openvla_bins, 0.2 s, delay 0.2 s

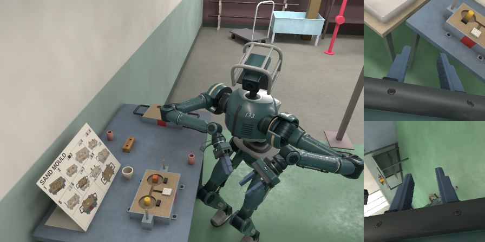R 214 227 1300, 28 91 -32, -20 38 90, 35. L 248 260 1106, -78 62 10, -32 -53 79, 42. Base. Camera 1067, 1 -83 -56

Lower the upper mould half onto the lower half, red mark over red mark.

128 128 128 128 128 128 81 128 128 128 128 128 128 98 128 133 112
